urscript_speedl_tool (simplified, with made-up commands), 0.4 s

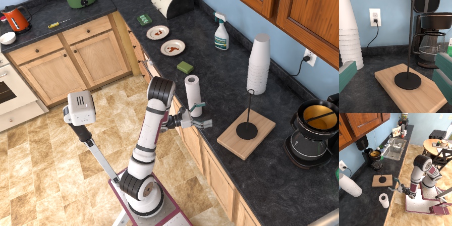R 25 1081 861, 98 0 18, 18 0 -98, 115. Camera 1282, -12 77 63, 99 16 0

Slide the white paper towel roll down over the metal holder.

speedl(in_tool([-0.040, -0.130, -0.196, 0.31, 0.00, -0.01]), a=5)
rq_move(10)
